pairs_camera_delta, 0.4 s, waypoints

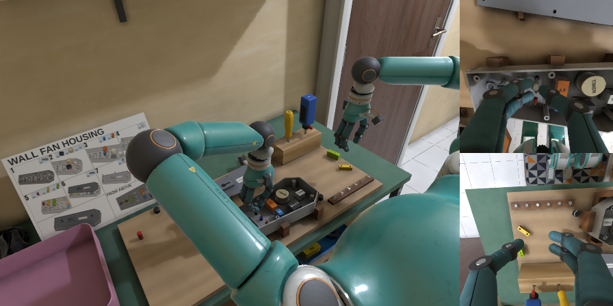R 378 -33 930, 7 80 60, -84 37 -39, 39, tips 0 -29 145, 12 28 147, -12 28 147. L 79 147 856, 3 81 59, 85 -33 41, 7, tips 0 12 146, 12 -13 146, -12 -11 146. Base. Camera 736, -7 -79 -60

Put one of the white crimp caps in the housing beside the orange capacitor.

R: position x=+0 y=+0 z=+0 grip=+1 thumb thumb_x=+0 thumb_y=+1 thumb_z=+0 index index_x=+0 index_y=-1 index_z=+0 middle middle_x=+0 middle_y=+0 middle_z=+0 | L: position x=+0 y=+2 z=+3 rotation rx=-1.4 ry=+0.4 rz=-0.4 grip=-3 thumb thumb_x=+0 thumb_y=-2 thumb_z=+0 index index_x=+0 index_y=+3 index_z=-1 middle middle_x=+0 middle_y=+0 middle_z=+0 | base forward=+0 left=+0 turn_left=+0.0
